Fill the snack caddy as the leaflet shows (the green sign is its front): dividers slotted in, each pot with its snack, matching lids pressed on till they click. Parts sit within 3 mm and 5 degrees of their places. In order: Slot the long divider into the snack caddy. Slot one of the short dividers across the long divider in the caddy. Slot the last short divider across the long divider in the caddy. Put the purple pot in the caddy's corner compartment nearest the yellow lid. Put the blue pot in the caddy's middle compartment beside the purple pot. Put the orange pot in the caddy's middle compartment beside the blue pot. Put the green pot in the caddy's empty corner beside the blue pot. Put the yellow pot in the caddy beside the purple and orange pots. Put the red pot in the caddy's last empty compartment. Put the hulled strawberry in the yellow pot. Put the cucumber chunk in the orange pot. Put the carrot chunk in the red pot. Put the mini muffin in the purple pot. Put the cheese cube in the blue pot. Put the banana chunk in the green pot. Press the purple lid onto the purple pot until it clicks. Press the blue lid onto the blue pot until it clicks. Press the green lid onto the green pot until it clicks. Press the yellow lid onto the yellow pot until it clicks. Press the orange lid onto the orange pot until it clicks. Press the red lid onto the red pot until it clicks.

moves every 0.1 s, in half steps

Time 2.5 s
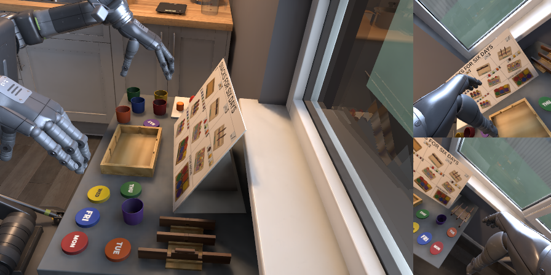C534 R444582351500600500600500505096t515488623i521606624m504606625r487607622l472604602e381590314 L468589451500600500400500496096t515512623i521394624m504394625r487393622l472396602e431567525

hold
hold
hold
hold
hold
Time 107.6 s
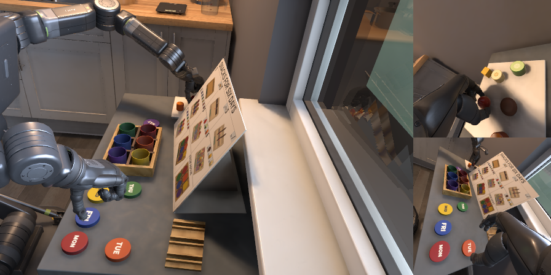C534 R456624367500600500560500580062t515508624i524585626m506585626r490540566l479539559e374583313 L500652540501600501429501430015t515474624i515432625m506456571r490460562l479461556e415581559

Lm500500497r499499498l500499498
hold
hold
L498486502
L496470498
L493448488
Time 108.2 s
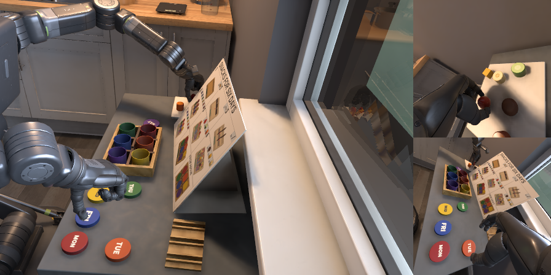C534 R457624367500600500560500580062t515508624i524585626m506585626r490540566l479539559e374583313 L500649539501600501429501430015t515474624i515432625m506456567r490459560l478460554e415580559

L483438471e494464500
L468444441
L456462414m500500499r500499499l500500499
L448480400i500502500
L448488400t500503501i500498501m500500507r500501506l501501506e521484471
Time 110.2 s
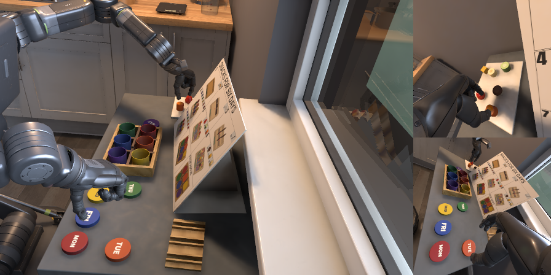C534 R456624367500600500560500580062t515508624i524585626m506585626r490540566l479539559e374583313 L492641528501600502429502430024t515480624i515426625m507456574r490460566l479461560e415574559

L525514581498502500500i500499500
L519516569
L512518553
L507512530
hold
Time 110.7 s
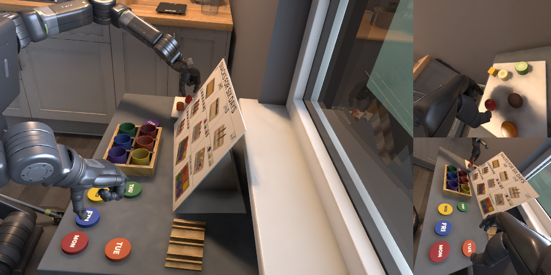C534 R456624367500600500560500580062t515508624i524585626m506585626r490540566l479539559e374582313 L496645540500600501428501430026t515482624i515425625m507456574r490460566l479461560e411577563

hold
hold
L498522500t501495500i500505500
L498542500
L498544500t500495500i500505500
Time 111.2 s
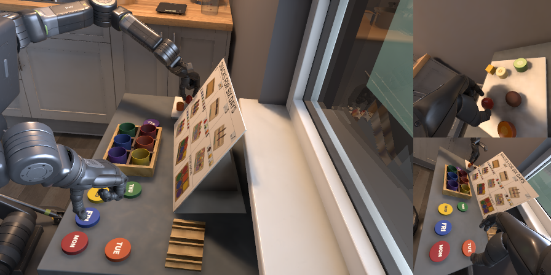C534 R456624367500600500560500580062t515508624i524585626m506585626r490540566l479539559e374582313 L496650540500600501428501430020t515477624i515429626m507456574r490460566l479461560e412579563

L498524502t500497500i500505500
L498510500t500497500i500505500
Lt500497500i500506500
L498500500t500499500i500503499
Lt500496499i501506498m500500497r500500498l500500498
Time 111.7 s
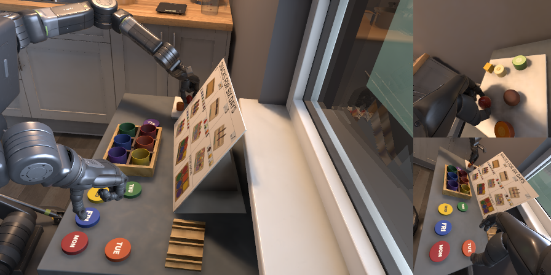C534 R456624367500600500560500580062t515508624i524585626m506585626r490540566l479539559e374582313 L496652540501600501428501430016t515476624i515433626m507456574r490460566l479461560e412581562

Lr500500497
Lt500493499i500507499m500500497l501500497
Li500506499m500500497r500500497
Lm500500497r500500497l501500498
Lt501494499m500500497l500500498
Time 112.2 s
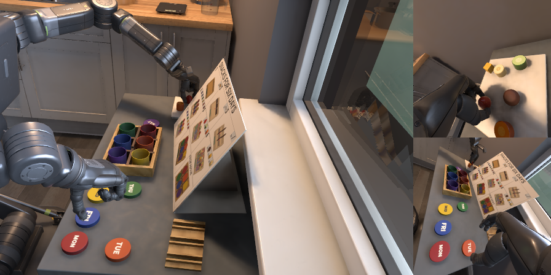C534 R456624367500600500560500580062t515508624i524585626m506585626r490540566l479539559e374582313 L496652540501600501428501430015t515475624i515433625m507456568r490460561l479461555e412581562

hold
Lm500500498r500499498l500499498
L498492502
L498480502
L492462496e496478502
L479446483e490468506
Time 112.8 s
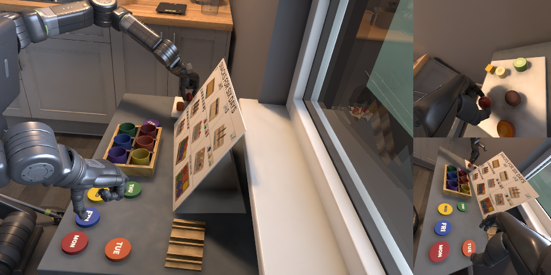C534 R457624367500600500560500580062t515508624i524585626m506585626r490540566l479539559e374583313 L495648540501600501428501430015t515475624i515433625m507456566r490459559l479460554e412579563

L458444462
L437456439
L429472421
L434482407e515486483
L446488398e529484467
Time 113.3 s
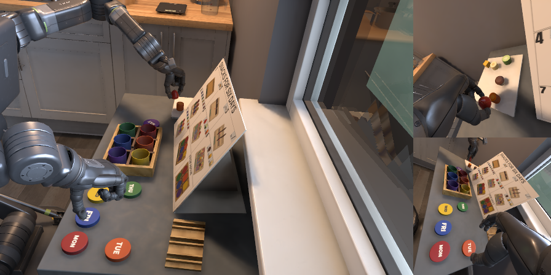C534 R456624367500600500560500580062t515508624i524585626m506585626r490540566l479539559e374582313 L481640522501600501428502430015t515475624i515433625m507456566r490459559l479460554e410574563

L457490390e542484452
L465490386e551488438
L473492385t499494499r500499500e553490430
L477494385e555496418
L479494383e552494414
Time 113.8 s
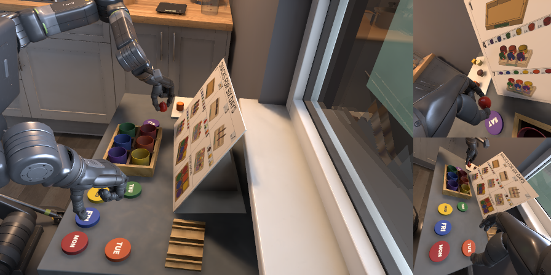C534 R456624367500600500560500580062t515508624i524585626m506585626r490540566l479539559e374582313 L474638494501600501428501430015t514475624i515433625m507456566r490459559l479460553e422571548

L479496385e548498410
L481494387e542498408
L481494385e538502402
L481492385e532504397
L481492385e527506393
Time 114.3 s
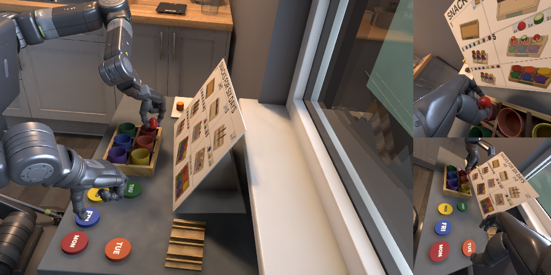C534 R456624367500600500560500580062t515508624i524585626m506585626r490540566l479539559e374582313 L469637466501600501428501430015t514475624i515433625m507456566r490459559l479460553e432571525

L481494387e518504395
L481498391498500500500
L482496401
L483500417e505530422
L489506437e504542442
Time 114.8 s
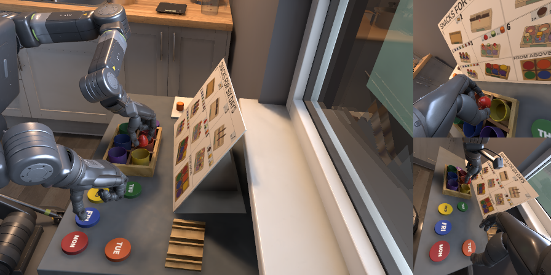C534 R456624367500600500560500580062t515508624i524585626m506585626r490540566l479539559e375582313 L465637441500600501429501430015t514475624i515433625m507456566r490459559l479460553e435573502

L492508462e504542462
L495504484
hold
L498498502
hold
hold
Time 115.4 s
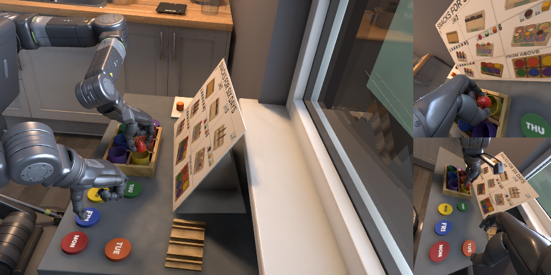C534 R456624367500600500560500580062t515508624i524585626m506585626r490540566l479539559e375582313 L465638438501600500428501430015t514475624i515433625m507456566r490459559l479460553e435579497

hold
hold
L498496504
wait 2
Lt501494499
hold
L498500502
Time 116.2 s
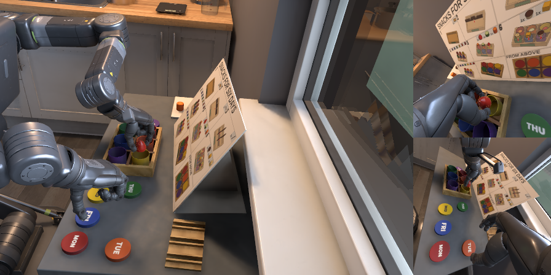C534 R456624367500600500560500580062t515508624i524585626m506585626r490540566l479539559e375582313 L465638438501600500428501430015t514475624i515433625m507456566r490459559l479460553e435579497

L498508502
L498516502
L500520502
L500516502e502524496
hold
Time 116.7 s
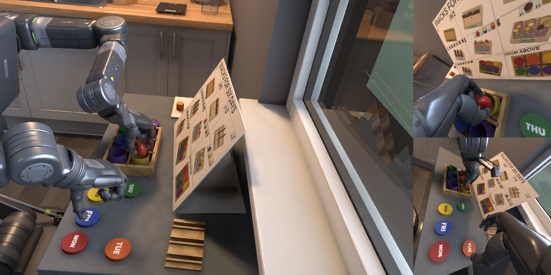C534 R456624367500600500560500580062t515508624i524585626m506585626r490540566l479539559e375583313 L465642438501600500428501430015t515475624i515433625m507456566r490459559l479460553e436581497

hold
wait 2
Lt501495499i501504499
Lt500498500i500502500
Lt500501500i500499500
L498498502i500499500
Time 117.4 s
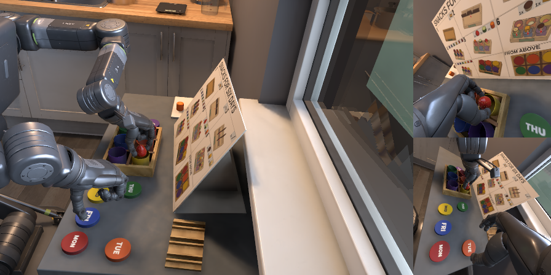C534 R456624367500600500560500580062t515508624i524585626m506585626r490540566l479539559e375583313 L465642438501600500428501430017t515476625i515432626m507456566r490459559l479460553e436583497

Lt500502500i500498500
Lt500503500i500498500
Lt500506500i500494500m500500502r500500502l500500502
Li500493500m500500505r500502503l500500503
Lm500500506r500502503l500500503
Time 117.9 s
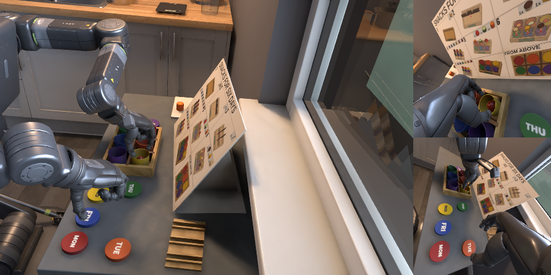C534 R456624367500600500560500580062t515508624i524585626m506585626r490540566l479539559e375583313 L465642438501600500428501430025t515481624i515426626m507456568r490459561l478460555e436583498

Lm499500505r500501503
Ll500500502
Lm500500502r500500502
Lr500500502
Ll500501501
L498496502r500499501
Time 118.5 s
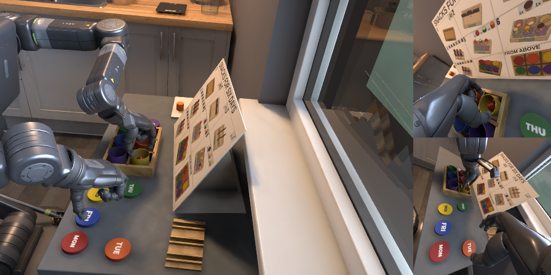C534 R456624367500600500560500580062t515508624i524585626m506585626r490540566l479539559e375583313 L465642438501600500428501430028t515483624i515423626m506456574r490460565l478460559e436583498

L498480502
L498464506l501500501
L503460530500506500500e499468528
L508472558500514500500e498454558
L514484589500522500500e494458592
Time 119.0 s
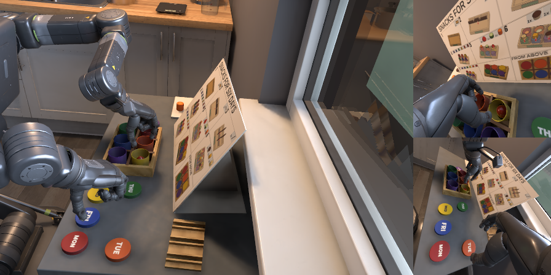C534 R456624367500600500560500580062t515508624i524585626m506585626r490540566l479539559e375583313 L466636445501600500424501434028t515483624i515423626m507456574r490460566l479461560e436577503

L518494607500526500500e487470616
L519500615500528500500
L517502615500528500500
L517504615500528500500
L519502617500528500500
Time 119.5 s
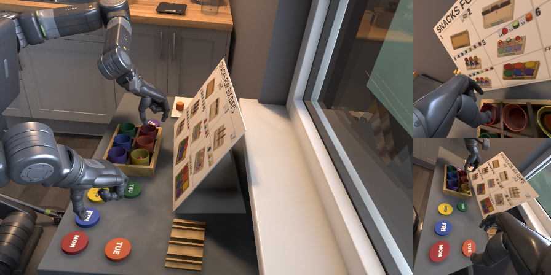C534 R456624367500600500560500580062t515508624i524585626m506585626r490540566l479539559e374582313 L471637472501600500411501454028t515483624i515423626m507456574r490460566l479460560e430573533

L519504617500528500500
L517504615500528500500
L519504613500530500500
L523504613500530500500
L537504610500528500500
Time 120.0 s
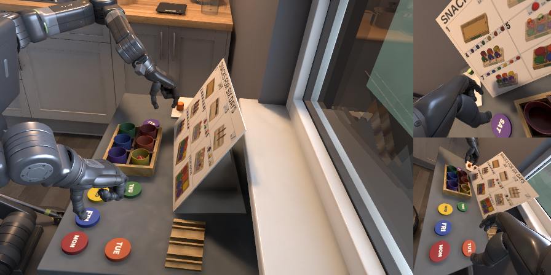C534 R456624367500600500560500580062t515508624i524585626m506585626r490540566l479539559e374582313 L477638500500600500403500477028t515483624i515423626m507456574r490460566l479460560e414577560

L550506604500528500500e444508556
L568506589500528500500
L585506574500528500500
L598506552500528500500
L607508537500530498500
